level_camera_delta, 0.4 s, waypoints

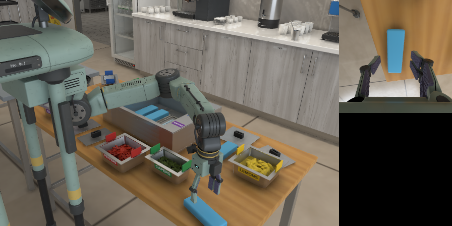R 123 656 759, 0 100 1, 80 0 60, 75. Base. Camera 750, 1 44 90, 100 -2 0

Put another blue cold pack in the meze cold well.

R504523492499502500500 B500500500
